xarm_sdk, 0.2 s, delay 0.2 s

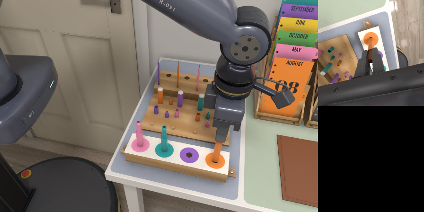R 626 -77 128, 0 0 -100, -16 -99 0, 9. Base. Camera 535 -436 537, -8 72 -69, 100 10 -2
arm.set_servo_cartesian([625.8, -77.0, 128.2, 180.0, 0.2, -9.4])
arm.set_gripper_position(69)
base.move(0.0, 0.0, 0.0)

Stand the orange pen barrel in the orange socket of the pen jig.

arm.set_servo_cartesian([626.0, -76.9, 106.5, 180.0, 0.2, -9.4])
arm.set_gripper_position(62)
base.move(-0.2, 0.0, 0.0)
